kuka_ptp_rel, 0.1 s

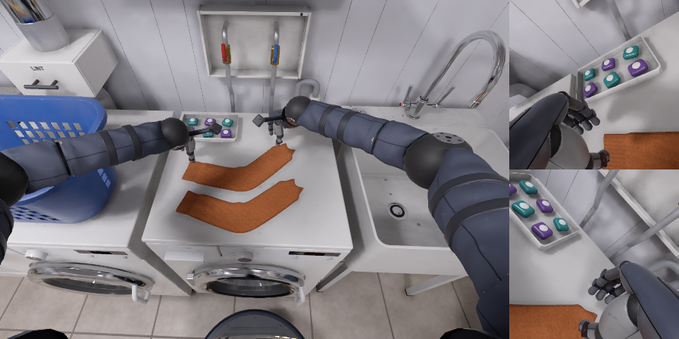R joints 69 17 -90 57 52 -43 41, 698 -71 164, 0 0 -100, 97 25 0, 37, tips 15 21 124, 21 73 126, 4 73 126, -12 73 122, -28 76 109. L joints 67 36 -93 84 34 -61 82, 630 202 163, 0 0 -100, -97 -25 0, 37, tips 15 -21 125, 21 -73 126, 4 -73 126, -12 -73 122, -28 -75 110. Torso joints 825. Base. Head 0 54. Camera 123 0 767, 59 0 -81, 0 -100 0

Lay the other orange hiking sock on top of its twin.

R: PTP_REL {A1 -0.46, A2 -0.16, A3 -0.04, A4 -0.44, A5 -0.31, A6 0.50, A7 0.04}
R: GRIP(37.0)
L: PTP_REL {A1 -0.51, A2 -0.22, A3 -0.06, A4 -0.40, A5 -0.52, A6 0.36, A7 0.29}
L: GRIP(37.0)
